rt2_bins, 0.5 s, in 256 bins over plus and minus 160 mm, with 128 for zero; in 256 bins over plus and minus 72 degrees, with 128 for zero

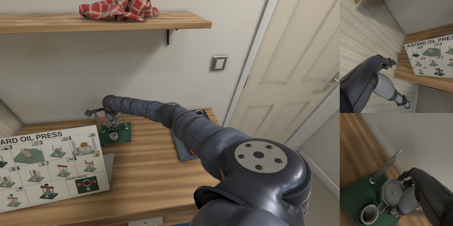R 758 -260 90, 0 0 -100, 98 -21 0, 51, tips 15 3 125, 16 91 126, 6 45 63, -10 43 56, -22 42 51. L 557 253 428, 0 0 -100, -100 0 0, 96, tips 15 12 123, 21 -106 124, 4 -106 125, -13 -107 122, -28 -104 102. Base. Head -47 41. Camera 108 -62 668, 51 -55 -66, -73 -68 0

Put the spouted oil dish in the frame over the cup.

0 128 127 111 128 128 129 161 128 128 128 128 128 128 128 128 128 128 128 128 128 128 128 128 128 128 128 128 128 0 128 128 128 128 128 128 128 128 128 128 128 128 128 128 128 128 128 128 128 128
